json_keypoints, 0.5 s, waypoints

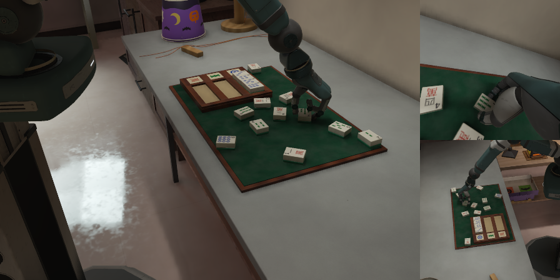R 664 177 899, -21 24 -95, 96 -15 -25, 20, tips 15 23 124, 15 71 126, 6 44 74. Base. Camera 489 -762 1412, -7 84 -53, 100 5 -6
{"arm": {"points": [690.1, 148.3, 1013.2, 645.4, 179.8, 904.5, 683.2, 173.7, 894.4], "thumb": [15.3, 22.6, 124.3], "index": [15.3, 71.0, 125.5], "middle": [6.5, 43.6, 74.5]}, "base": [0.0, 0.0, 0.000]}

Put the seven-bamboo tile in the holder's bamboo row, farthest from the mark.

{"arm": {"points": [686.7, 154.5, 1023.8, 648.0, 181.1, 912.8, 669.5, 178.6, 907.0], "thumb": [16.3, 33.3, 122.2], "index": [16.3, 60.2, 123.5], "middle": [6.5, 43.6, 71.5]}, "base": [0.2, 0.0, 0.000]}
